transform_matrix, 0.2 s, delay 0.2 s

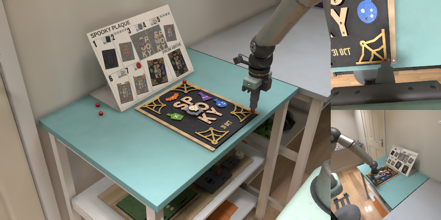R 435 -250 847, 0 1 -100, -1 -100 -1, 0. Base. Camera -39 721 1537, 56 -61 -56, -74 -67 -1
matrix: 1.000 -0.006 -0.001 0.435 -0.006 -1.000 0.006 -0.250 -0.001 -0.006 -1.000 0.847; gripper: 0.000
base: 0.000 0.000 0.000

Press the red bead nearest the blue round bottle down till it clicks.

matrix: 1.000 -0.006 -0.001 0.436 -0.006 -1.000 0.006 -0.250 -0.001 -0.006 -1.000 0.834
